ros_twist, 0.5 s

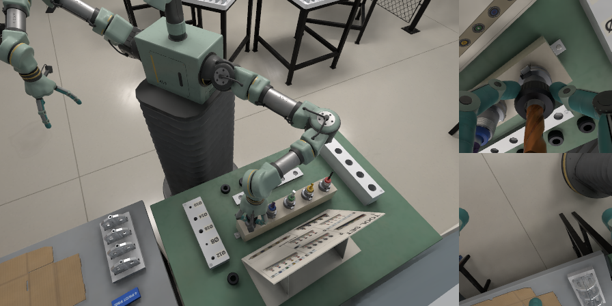R 397 -335 318, 0 0 -100, 0 100 0, 142, tips 0 -82 147, 71 41 147, -71 41 147. L 342 485 134, -1 0 -100, 75 -66 0, 35, tips 0 25 146, 23 -13 146, -22 -12 146. Base. Camera 724 598 1044, -52 -28 -80, -49 87 1

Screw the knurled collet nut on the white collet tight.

right_twist: {linear: {x: 0.000, y: 0.000, z: 0.000}, angular: {x: 0.00, y: 0.00, z: 0.00}}
right_gripper: {position: 0.142}
right_thumb: {thumb_x: 0.000, thumb_y: 0.000, thumb_z: 0.000}
right_index: {index_x: 0.000, index_y: 0.000, index_z: 0.000}
right_middle: {middle_x: 0.000, middle_y: 0.000, middle_z: 0.000}
left_twist: {linear: {x: 0.000, y: 0.000, z: 0.000}, angular: {x: 0.00, y: 0.01, z: -0.26}}
left_gripper: {position: 0.020}
left_thumb: {thumb_x: 0.000, thumb_y: 0.000, thumb_z: 0.000}
left_index: {index_x: 0.000, index_y: 0.000, index_z: 0.000}
left_middle: {middle_x: 0.000, middle_y: 0.000, middle_z: 0.000}
cmd_vel: {linear: {x: 0.000, y: 0.000}, angular: {z: 0.000}}
